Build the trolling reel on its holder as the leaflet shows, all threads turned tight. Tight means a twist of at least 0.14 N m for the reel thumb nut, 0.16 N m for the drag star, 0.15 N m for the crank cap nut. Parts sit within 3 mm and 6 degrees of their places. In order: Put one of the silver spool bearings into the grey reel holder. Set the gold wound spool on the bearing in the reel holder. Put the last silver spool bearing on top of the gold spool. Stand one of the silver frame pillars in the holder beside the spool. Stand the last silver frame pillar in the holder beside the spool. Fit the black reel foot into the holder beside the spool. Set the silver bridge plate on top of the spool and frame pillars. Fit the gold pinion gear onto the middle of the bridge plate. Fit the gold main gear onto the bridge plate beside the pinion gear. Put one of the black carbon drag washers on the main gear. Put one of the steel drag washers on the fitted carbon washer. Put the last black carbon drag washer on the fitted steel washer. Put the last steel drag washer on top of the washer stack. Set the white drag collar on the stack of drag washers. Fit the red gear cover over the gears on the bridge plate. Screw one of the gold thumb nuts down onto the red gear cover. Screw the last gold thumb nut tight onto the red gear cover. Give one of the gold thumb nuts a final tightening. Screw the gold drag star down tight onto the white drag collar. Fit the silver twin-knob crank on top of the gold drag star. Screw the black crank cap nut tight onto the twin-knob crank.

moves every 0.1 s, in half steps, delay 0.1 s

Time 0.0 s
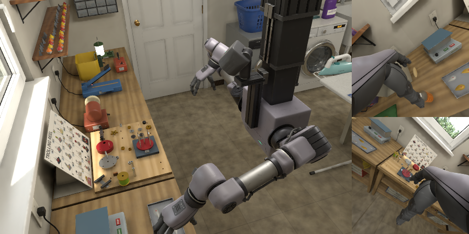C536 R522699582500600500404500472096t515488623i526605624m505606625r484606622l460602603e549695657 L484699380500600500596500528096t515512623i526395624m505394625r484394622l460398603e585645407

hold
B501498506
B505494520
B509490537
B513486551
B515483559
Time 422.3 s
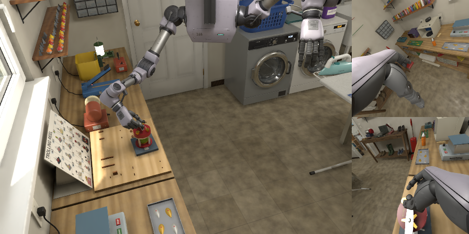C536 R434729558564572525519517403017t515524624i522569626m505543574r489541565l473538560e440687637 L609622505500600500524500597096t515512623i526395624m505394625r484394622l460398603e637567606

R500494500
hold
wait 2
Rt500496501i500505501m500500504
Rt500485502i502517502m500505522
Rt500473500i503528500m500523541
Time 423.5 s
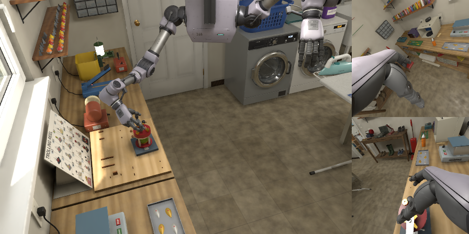C536 R434727558564573525519517403096t515489623i526604625m505601626r489541565l473538560e439687637 L609622505500600500524500597096t515512623i526395624m505394625r484394622l460398603e637567606

hold
hold
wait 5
R498496516498502504500t500508501i500497500m500496500
R496490535495502511500t500511501i499493500m500493500
R493488557494502517500t500513501i499491500m500490500
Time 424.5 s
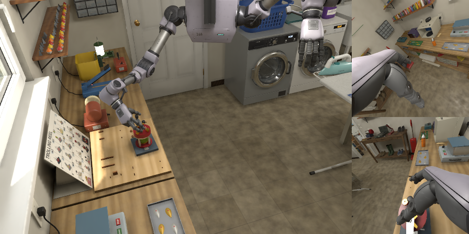C536 R434726559563574525519516403096t515490623i526603625m505605625r489541565l473538560e439688640 L609622505500600500524500597096t515512623i526395624m505394625r484394622l460398603e637567606

R491486574491504523500t500511500i499492499m500490500
R491488592489504527500t500511500i499492499m500489500
R492490604487504530500t500511500i499491500m500489500
R491498608488506532500t500511500i499490500m500489500
R490506604488506532500t500511500i499490500m500490500
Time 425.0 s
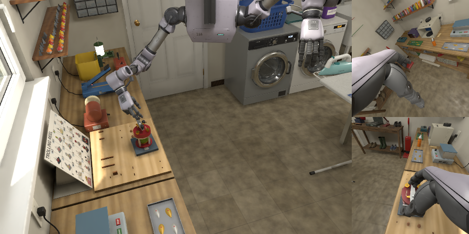C536 R431724580545588515512511401064t515509624i524588625m505588625r489541565l473538560e430692673 L609622505500600500524500597096t515512623i526395624m505394625r484394622l460398603e637567606

R492516600490504531500t500510500i499490500m500490500
R491526596491504529500t500502500m500490500
R493542590491504527500t500502500i500495500m500495500
R496556585491502527500t501500500i500499500m500499500
R501570572492502521500t502518496i499491498m500493498r500500499l500500499
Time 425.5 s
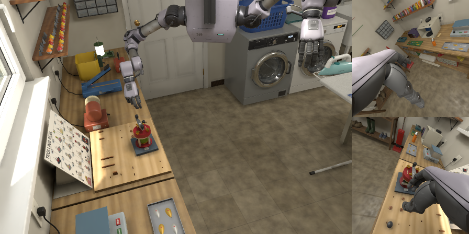C536 R427730606517598505505504400039t515520624i523574625m505573625r489541565l473538560e413663708 L609622505500600500524500597096t515512623i526395624m505394625r484394622l460398603e637567606

R500584564494502519500t500501500i500498500m500498500r500500501l500500499
R495592545498502514500t500507499i500496500m500496500r500499500
R496598531499502510500t499493502i500502501m500502501r500500501l500500501
R498592516499500506500l500500501
R501582508
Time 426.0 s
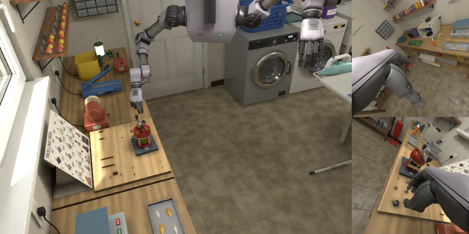C536 R426752620501600500503500400027t515527624i522569625m505569625r489540566l473538559e432679721 L609622505500600500524500597096t515512623i526395624m505394625r484394622l460398603e637567606

R500560502t500498500i500501500
R502542500
R500522500
hold
hold
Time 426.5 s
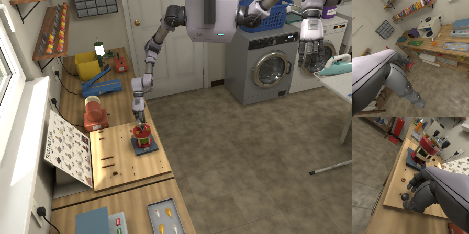C536 R426767621500600500503500400034t515522624i523571625m505571625r489540566l473538560e445691719 L609622505500600500524500597096t515512623i526395624m505394625r484394622l460398603e637567606

hold
hold
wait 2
R500510496
R499520494
R502522496
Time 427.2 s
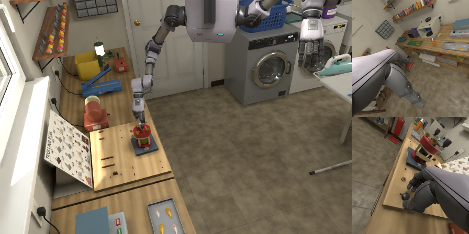C536 R426769621500600500503500400034t515522624i523571625m505571625r489540566l473538560e445692718 L609622505500600500524500597096t515512623i526395624m505394625r484394622l460398603e637567606

R502520498
R500510500
R500504500
hold
hold
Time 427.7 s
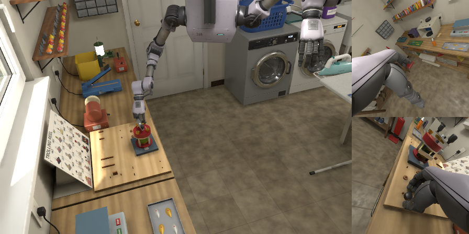C536 R426772621500600500503500400034t515522624i523571625m505571625r489540566l473538560e448694716 L609622505500600500524500597096t515512623i526395624m505394625r484394622l460398603e637567606

Rt500502500i500499500m500499500
Rt500505500i500495500m500496500
Rt500505500m500496500
Rt500505500i500495500m500496500
Rt500504500i500495500m500496500
Rt500504500i500495500m500496500
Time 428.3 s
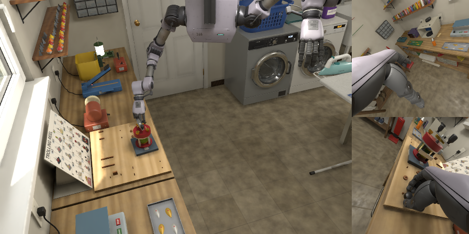C536 R426772621500600500503500400024t515528624i522566625m505567625r489540566l473538560e448695716 L609622505500600500524500597096t515512623i526395624m505394625r484394622l460398603e637567606

Rt500504500i500495500m500495500
Rt500499500i500499500m500495500
Rt500503499i500499499m500499499
Rt501509498i500497499m500499499r500500498l500500498
R500498500t501511497r500500497
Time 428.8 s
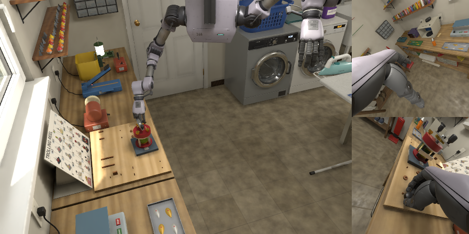C536 R426772620500600500503500400018t515529625i522562625m505562625r489540566l473538560e448695716 L609622505500600500524500597096t515512623i526395624m505394625r484394622l460398603e637567606

R500488500t501508498i500496499m500497499r500500497l500500497
R500476500t500508498i500494498m500496498r500500497
R500458498m500495498r500500497l500500498
R499442492500496500500r500500497l500500498
R500428480500490500500r500500497l500500498
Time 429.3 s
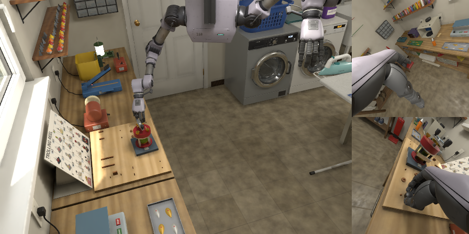C536 R426767620500600500503500400016t515531624i522562625m505563625r489541562l473538556e445692718 L609622505500600500524500597096t515512623i526395624m505394625r484394622l460398603e637567606

R502418466500482500500t501509498r500501497l500500498
R504410449500476500500r500501497l500501498
R506410437500470500500t502510498l500501498
R508420433500466498500t502511497r500501498l500501498
R505426427500464498500i499494498m500495498
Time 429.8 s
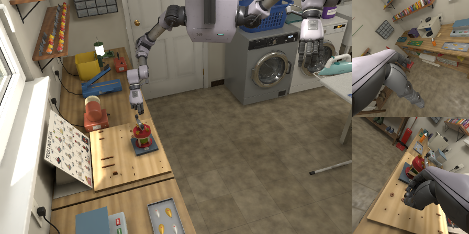C536 R427745610499600500521500402016t515531625i522562625m505563625r488541557l473538553e429682713 L609622505500600500524500597096t515512623i526395624m505394625r484394622l460398603e637567606

R505434423500462500500r500501499l500501499
R507444423500462500500l500501499
R509454422500462500500t501511497l500501499
R507462423500462500500
R507476425500464500500
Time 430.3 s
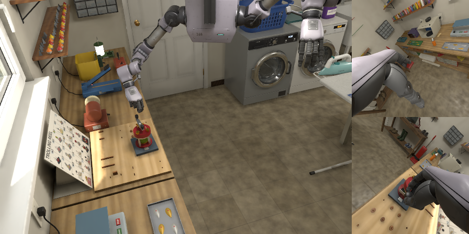C536 R429728590500600500553500416016t515531624i522562625m505563625r488543555l472540551e428690688 L609622505500600500524500597096t515512623i526395624m505394625r484394622l460398603e637567606

R506492431500466500500
R505514443502472500500
R505532459502480500500
R503538477500488500500
R501532492
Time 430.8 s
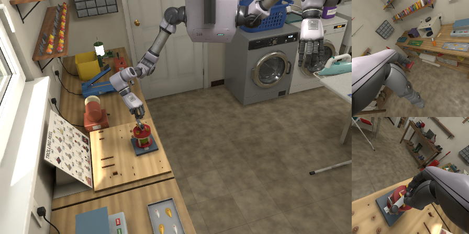C536 R430728573501600500575500434016t515531624i522562625m505563625r488543555l472540550e439697659 L609622505500600500524500597096t515512623i526395624m505394625r484394622l460398603e637567606

R500518498
R500506500
hold
hold
hold
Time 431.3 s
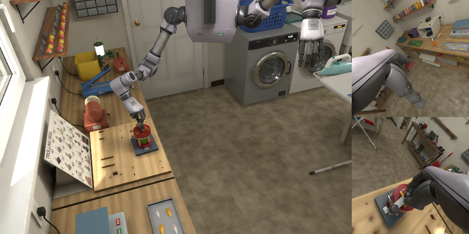C536 R430733571500600500577500436016t515531624i522562625m505563625r488543555l472540550e441698657 L609622505500600500524500597096t515512623i526395624m505394625r484394622l460398603e637567606

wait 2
R500502500
hold
R500504500
R500506498
R500506500
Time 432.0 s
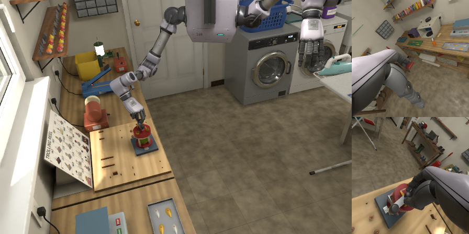C536 R430733571500600500577500436016t515531624i522562625m505563625r488543555l472540550e441698657 L609622505500600500524500597096t515512623i526395624m505394625r484394622l460398603e637567606

R500504500
R498508500
R500510500
hold
hold
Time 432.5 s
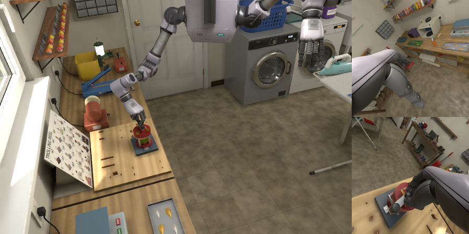C536 R430735571500600500577500436016t515531624i522561625m505563625r488543555l472540550e442698657 L609622505500600500524500597096t515512623i526395624m505394625r484394622l460398603e637567606

R500502500500516500500t500514496i499493499m500494498
R502500500500536500500t501520493i499490498m500491497r500500501l500500501
R502502500500566502500t502521493i499490497
R502502500500594502500t503521492m500490496
R502502500500610500500
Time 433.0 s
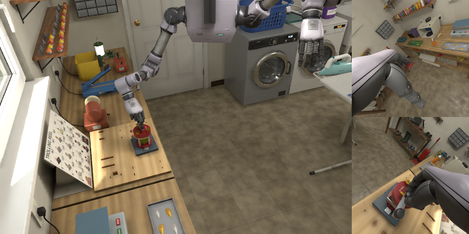C536 R430735571500600501548501412015t514532624i522561625m505563625r488543556l472540551e444701663 L609622505500600500524500597096t515512623i526395624m505394625r484394622l460398603e637567606

R500502498498610500500
R500502498498612502500
R500500498500608502500
R500500498502612502500
R498502498502612502500
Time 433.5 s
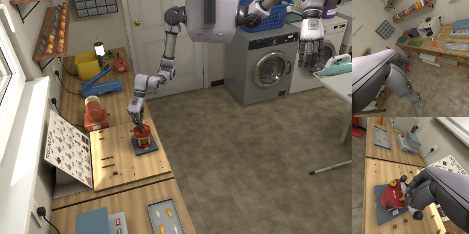C536 R431735571501600500449500414015t514532624i522561625m505563625r488543556l472540551e469710665 L609622505500600500524500597096t515512623i526395624m505394625r484394622l460398603e637567606

R498500500502610502500
R498500500502612502500
R498500500502608502500
R498500500502608502500
R498500502502610500500
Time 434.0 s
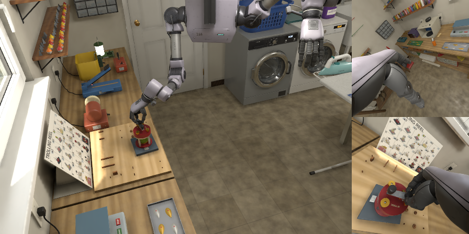C536 R430735570500600499400500499015t514532624i522561625m505563625r488543556l472540551e485707646 L609622505500600500524500597096t515512623i526395624m505394625r484394622l460398603e637567606

R498500502502602500500
R498500502502562502500t503520493i499489496r500500499l500500499
R500500504502524500500
hold
hold
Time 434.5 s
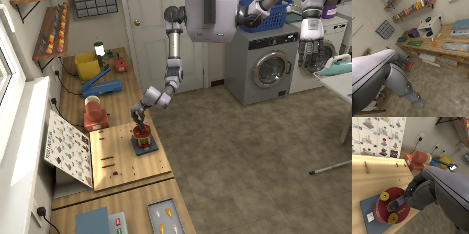C536 R430735570500600500417499556015t516532624i522561625m505563625r488543556l472540551e482699630 L609622505500600500524500597096t515512623i526395624m505394625r484394622l460398603e637567606

R500498502t501515495i499492497m500493497
R498496504500496500500t500505499i500497499m500498499
R498492504500492500500t500499500i500501500m500501500
R500488502500488498500
R500488500498482498500t500501499i500501500m500502500
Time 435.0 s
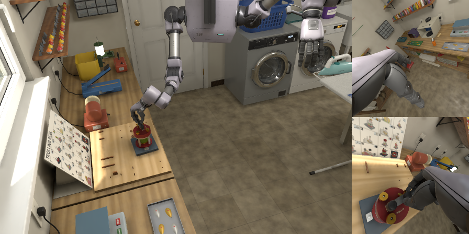C536 R430734571500600501416499554019t516529625i522563625m505563625r488543555l472540550e482699631 L609622505500600500524500597096t515512623i526395624m505394625r484394622l460398603e637567606

R500492498498470500500t500500499i500501500m500502500
R502498498500438500500t500497500i500504500m500504500r500499503l500499502
R502500498500408500500t499494500i501506500m500505500r500498506l501498505
R502502502500394500500r500497506l501498506
R500500502498388500500r500499506l500499505
